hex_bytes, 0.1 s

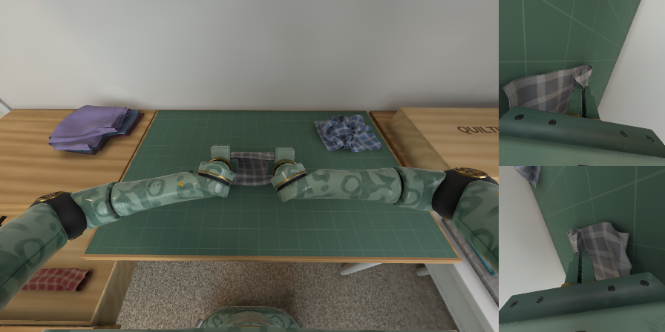R 94 458 392, 0 57 82, 0 82 -57, 3. L -75 455 396, 1 58 82, 1 -82 58, 4. Base. Head 0 52. Camera 1281, 0 78 62, 100 0 0

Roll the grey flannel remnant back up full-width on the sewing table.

8017E47FC800800800D7980081D7FC800800800D6F800800800800800
